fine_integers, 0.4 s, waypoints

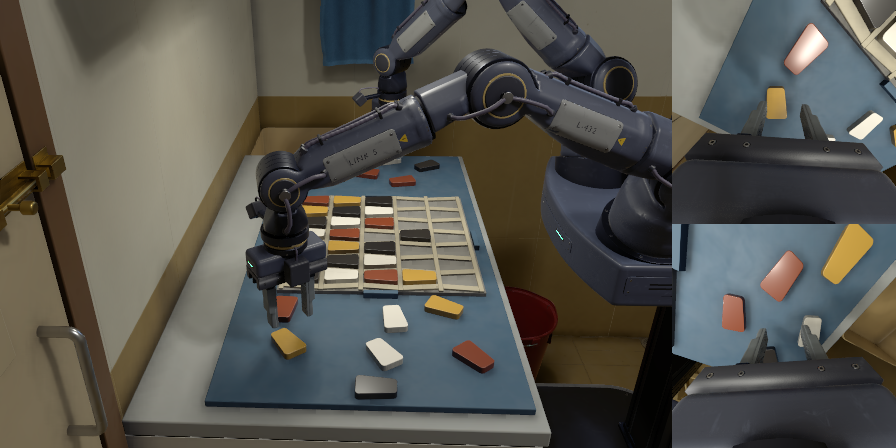R 482 -352 66, -2 -1 -100, 55 -84 0, 48. L 654 318 66, 0 0 -100, -84 -54 0, 48. Base. Camera 533 1101 650, 5 -88 -48, -100 -5 -2
48239,-35236,6574,30101,8946,-287,4810,65437,31822,6573,27507,-15107,-24,4791,0,0,0

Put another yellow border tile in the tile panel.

48800,-40352,4721,30689,6831,-31,4810,65918,33137,4737,28134,-13956,0,4791,0,2,0
